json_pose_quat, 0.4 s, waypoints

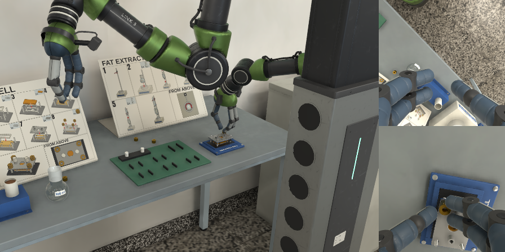R 404 -73 59, 0 -1 -100, -96 -28 0, 9, tips 0 -14 145, 12 13 146, -12 13 147. L 190 569 370, 0 0 -100, -67 74 0, 19, tips 0 19 146, 12 -17 146, -12 -17 146. Base. Camera -678 854 681, 75 -53 -40, -57 -82 2
{"right": {"position": [0.404, -0.073, 0.059], "rotation": [0.004, 0.799, -0.601, 0.002], "gripper": 0.009, "thumb": [0.000, -0.014, 0.145], "index": [0.012, 0.013, 0.146], "middle": [-0.012, 0.013, 0.147]}, "left": {"position": [0.190, 0.569, 0.370], "rotation": [0.000, -0.358, 0.934, 0.000], "gripper": 0.019, "thumb": [0.000, 0.019, 0.146], "index": [0.012, -0.017, 0.146], "middle": [-0.012, -0.017, 0.146]}, "base": [0.000, 0.000, 0.000]}

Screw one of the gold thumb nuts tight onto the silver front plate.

{"right": {"position": [0.403, -0.074, 0.056], "rotation": [0.002, 0.801, -0.599, 0.003], "gripper": 0.000, "thumb": [0.000, -0.001, 0.142], "index": [0.012, 0.002, 0.144], "middle": [-0.012, 0.001, 0.144]}, "left": {"gripper": 0.020, "thumb": [0.000, 0.019, 0.145], "index": [0.012, -0.017, 0.145], "middle": [-0.012, -0.017, 0.145]}, "base": [0.000, 0.000, -0.001]}
